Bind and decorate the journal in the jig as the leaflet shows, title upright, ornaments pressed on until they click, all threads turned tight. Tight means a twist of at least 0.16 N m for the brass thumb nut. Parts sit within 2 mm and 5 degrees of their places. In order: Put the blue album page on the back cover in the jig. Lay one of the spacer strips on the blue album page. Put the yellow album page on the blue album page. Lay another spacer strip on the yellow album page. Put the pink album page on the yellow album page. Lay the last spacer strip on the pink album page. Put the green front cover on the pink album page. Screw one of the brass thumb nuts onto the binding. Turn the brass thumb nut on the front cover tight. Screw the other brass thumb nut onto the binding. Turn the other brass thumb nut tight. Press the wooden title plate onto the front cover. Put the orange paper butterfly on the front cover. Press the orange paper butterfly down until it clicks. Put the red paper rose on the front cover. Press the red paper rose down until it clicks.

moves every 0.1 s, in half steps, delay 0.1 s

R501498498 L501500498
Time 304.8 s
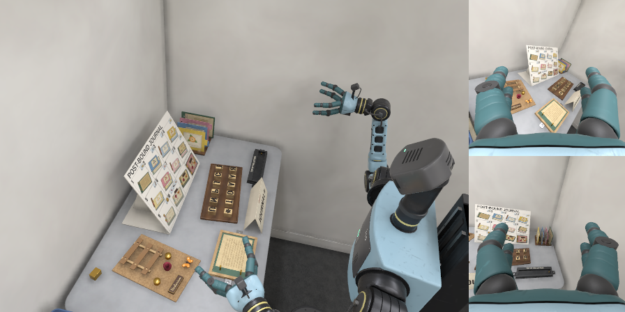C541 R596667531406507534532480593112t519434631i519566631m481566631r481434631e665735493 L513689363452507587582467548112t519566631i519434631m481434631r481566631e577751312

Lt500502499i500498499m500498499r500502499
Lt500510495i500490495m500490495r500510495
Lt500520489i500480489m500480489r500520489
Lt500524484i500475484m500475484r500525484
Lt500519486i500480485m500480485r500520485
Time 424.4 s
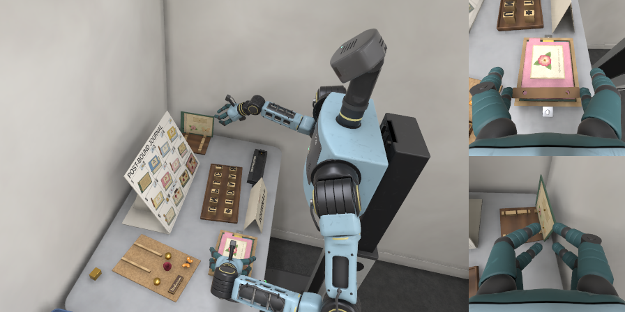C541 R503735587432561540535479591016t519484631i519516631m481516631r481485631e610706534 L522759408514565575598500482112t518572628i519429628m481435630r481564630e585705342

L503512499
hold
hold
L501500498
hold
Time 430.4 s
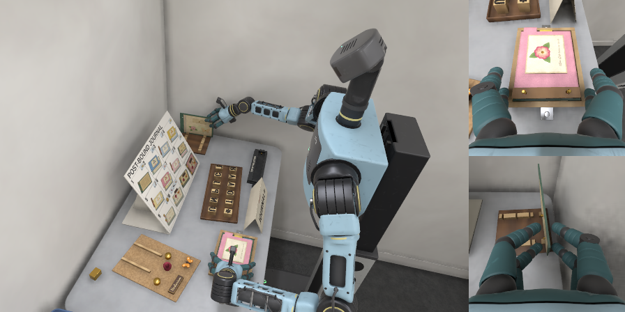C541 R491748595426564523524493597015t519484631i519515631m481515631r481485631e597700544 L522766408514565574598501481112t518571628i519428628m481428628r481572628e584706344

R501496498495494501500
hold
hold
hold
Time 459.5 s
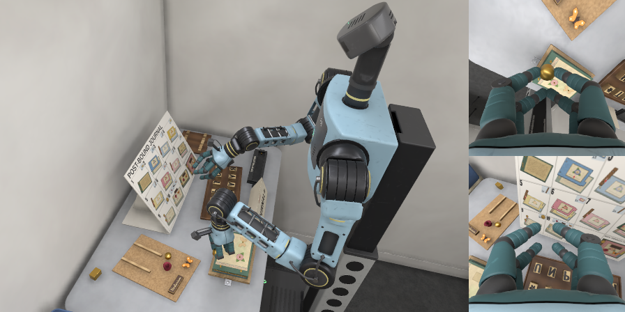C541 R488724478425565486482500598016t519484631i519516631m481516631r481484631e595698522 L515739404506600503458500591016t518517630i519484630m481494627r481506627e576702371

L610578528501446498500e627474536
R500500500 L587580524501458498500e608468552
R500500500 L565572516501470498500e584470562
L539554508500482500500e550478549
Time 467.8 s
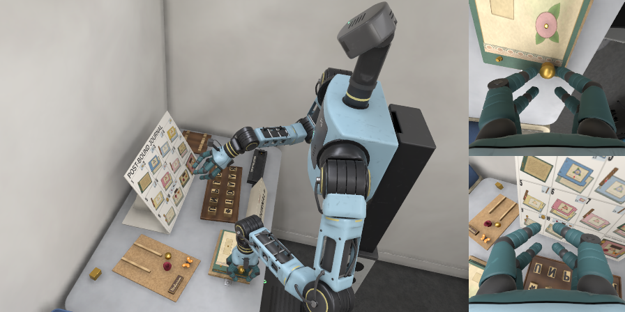C541 R487724478425565486482500598016t519484631i519516631m481516631r481484631e595698522 L531764400501600493599500514026t519521631i519479631m481479631r481521631e574691343

L519500511499360502500
L517500514499360502500e568522562
L515500518500360500500e566518570
L510498519500360500500e564514578
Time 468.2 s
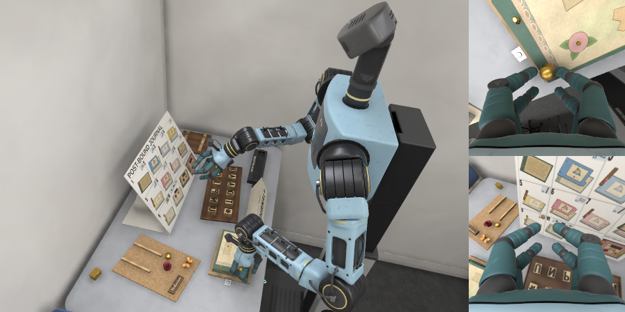C541 R487724478425565486482500598016t519484631i519516631m481516631r481484631e595698522 L534764402506600496555500583026t519521631i519479631m481479631r481521631e586696353

L505498519498360499500e561510587
L503500520497362501500e557506594
L498500520497362501500e552500599
L495500518497370501500e544496596
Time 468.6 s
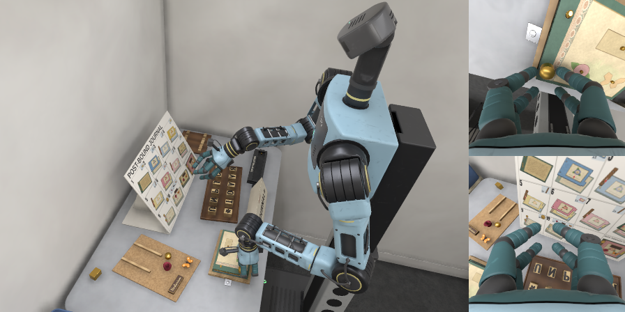C541 R487724478425565486482500598016t519484631i519516631m481516631r481484631e595698522 L535764405508600502475500597026t519521631i519479631m481479631r481521631e597698367

L495498513499408502500
L499500506499452502500
hold
R501498498502500501500
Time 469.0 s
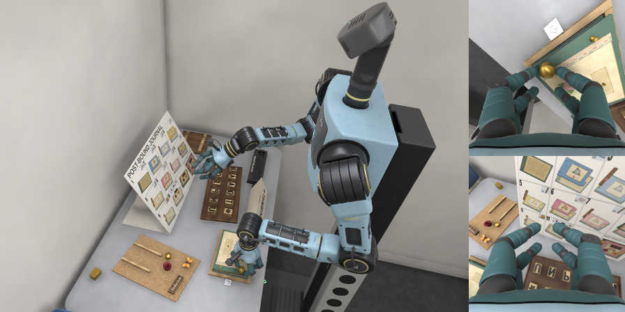C541 R487724478425565486482500598016t519484631i519516631m481516631r481484631e595698522 L534764407506600505430500572026t519521631i519479631m481479631r481521631e602697380

hold
hold
Lt500495500i500504501m500505500r500495500
L503498499500502500500
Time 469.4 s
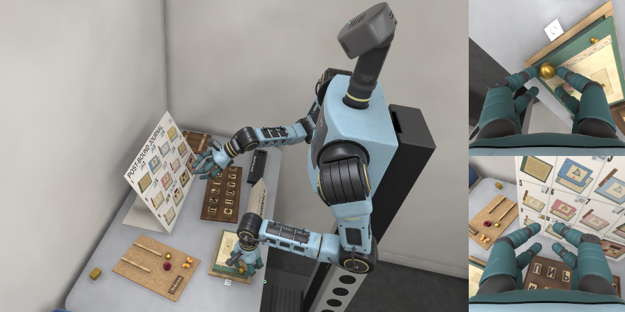C541 R487724478425565486482500598016t519484631i519516631m481516631r481484631e595698522 L534764407506600505430500572026t519521631i519479631m481479631r481521631e603697380

L503498499500504500500t500495500m500505500r500495500
L503500499500506500500t500498499i500502499m500502499r500498499
L504500498500510500500t500494498i500508497m500508497r500492497
L504500498500518500500t500490496i500514494m500513494r500487494
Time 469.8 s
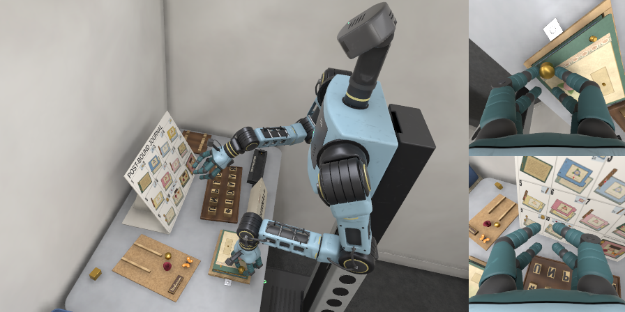C541 R487724478425565486482500598016t519484631i519516631m481516631r481484631e595698522 L534764407506600505432500573020t519518631i519482631m481484631r481516631e603697380

L505500496500534500500m500513495r500487495
L507498492500554500500t500489496i500514495r500491496
L507498488500584500500t500490496e471504433
L507498483500612500500i500513495r500497499e457502413
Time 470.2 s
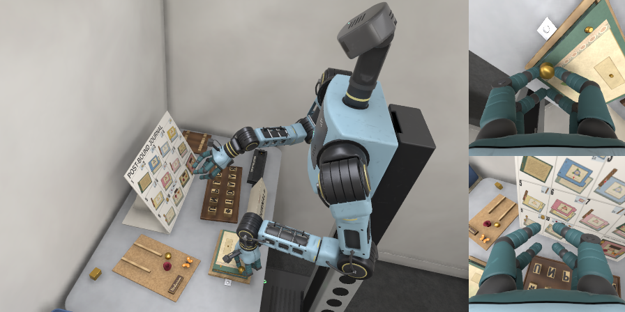C541 R487724478425565486482500598016t519484631i519516631m481516631r481484631e595698522 L535764406507600503451501587017t519516631i519483630m481494627r481506627e601697376

L505498480501630498500i500515494m500505498r500495498e447498403
L501500478501638498500t500489496i500517493m500506497r500494497e441492406
R503500499 L497500477501640498500m500507497r500493497e435488412
L493500480500640500500e433482420
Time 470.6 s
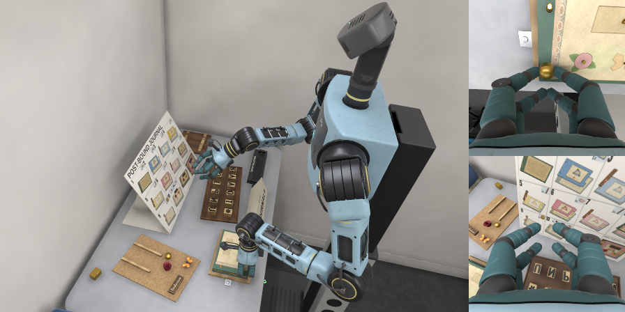C541 R487724478425565486482500598016t519484631i519516631m481516631r481484631e595698522 L535764403507600497525501597016t519516630i519483631m481494627r481506627e593697361

L489498482500640500500m500506497r500494497e429480427
L486498485501640498500
L483498490501640498500t499490496i500516493m500505497r500495497
L482498495501640498500
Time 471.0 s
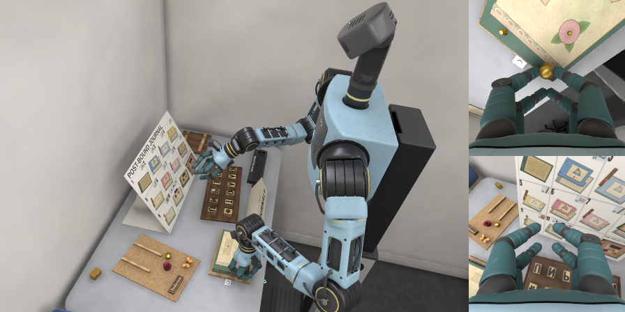C541 R487724478425565486482500598016t519484631i519516631m481516631r481484631e595698522 L533764400503600492589501545016t519516630i519483631m481494627r481506627e581694348

L482498499501640498500
L483498502501640498500
L483498506501640498500t500489496i500518493m500507497r500493497
L484498512501640498500t500488495i500519491m500508496r500492496
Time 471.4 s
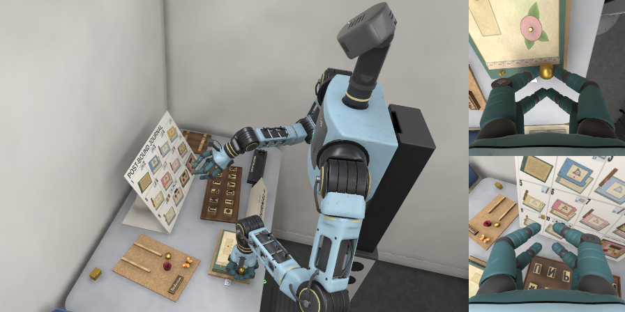C541 R487724478425565486482500598016t519484631i519516631m481516631r481484631e595698522 L529764400497600492593500463016t518516630i519483630m481494627r481506627e569690341

L488498514501640498500i500520491r500491496
L490498517503640499500r500492496
L494498519502640501500
L500498521500640500500
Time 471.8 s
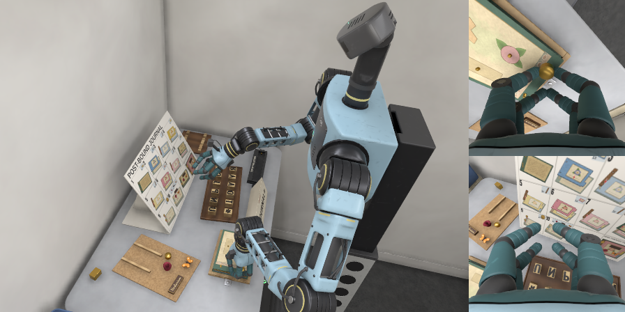C541 R487724478425565486482500598016t519484631i519516631m481516631r481484631e595698522 L527764403493600498534500406016t518516630i519483630m481494627r481506626e560685338

L504498521500640500500
L507498520500640500500m500509496r500491496
L512498519501640498500
L516498516500640500500
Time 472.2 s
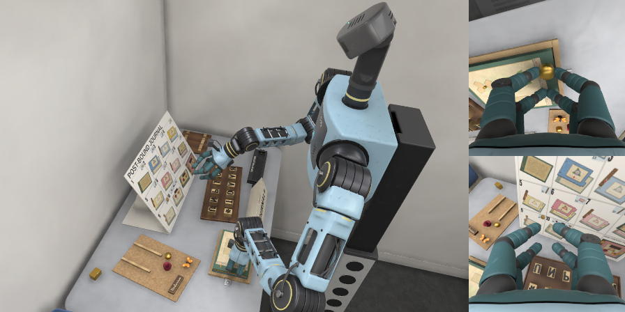C541 R487724478425565486482500598016t519484631i519516631m481516631r481484631e595698522 L527764406493600504453500412016t518516630i519484630m481494627r481506627e553682336

L518498513500642500500
L520498509500642500500
L523498504500640500500i499518492m500508496r500492496
L523498499500640500500
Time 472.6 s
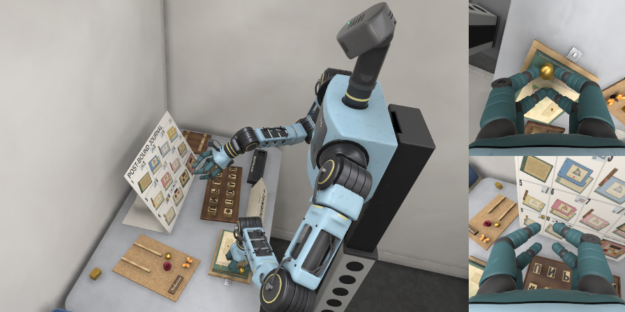C541 R487724478425565486482500598016t519484631i519516631m481516631r481484631e595698522 L530765409498600508403500477016t518516630i519484630m481494627r481506627e547678336

L524498495500640500500
L520496493498634499500
L516496493498594499500
hold
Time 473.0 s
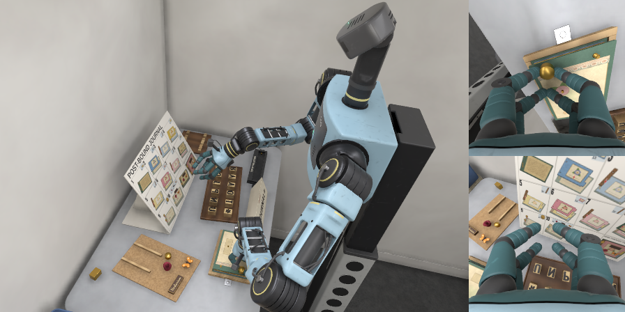C541 R487724478425565486482500598016t519484631i519516631m481516631r481484631e595698522 L533764408504600506417500555016t518516630i519484630m481494627r481506627e541675337

L505498499500516500500
hold
L502498501500500500500
hold
